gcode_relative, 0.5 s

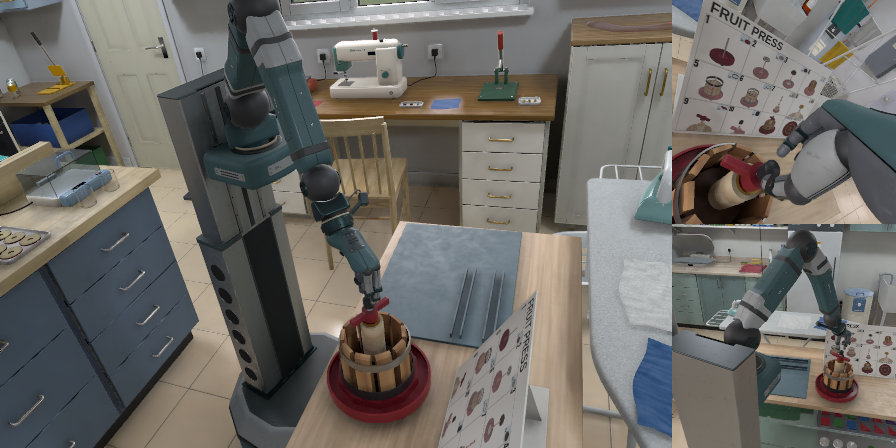R 552 -228 1048, 2 -1 -100, 90 -44 2, 15, tips 15 26 124, 15 68 126, 7 43 74. Base. Camera 1038 -835 1699, -57 64 -53, 79 59 -14

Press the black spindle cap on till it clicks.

G91 G1 X-1.7 Y-1.2 Z6.6 A0.3 B0.7 C-0.3 S10.3
M100 (thumb) -0.1 4.3 1.0
M100 (index) 0.1 -5.1 0.1
